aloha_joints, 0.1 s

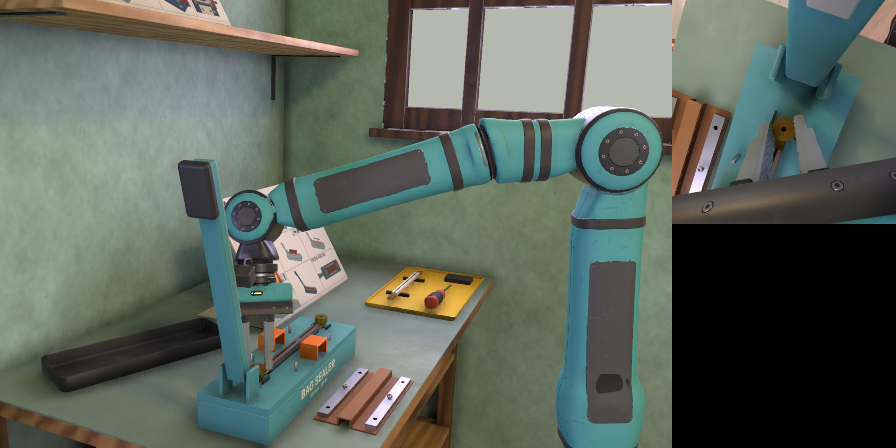R joints -35 -2 111 17 77 72, 469 364 889, -23 19 -95, 66 75 -1, 22. Camera -184 1004 1305, 61 -77 -21, -78 -63 3
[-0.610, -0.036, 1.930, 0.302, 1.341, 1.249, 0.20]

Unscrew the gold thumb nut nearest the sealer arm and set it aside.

[-0.642, 0.020, 1.871, 0.219, 1.469, 0.758, 0.00]
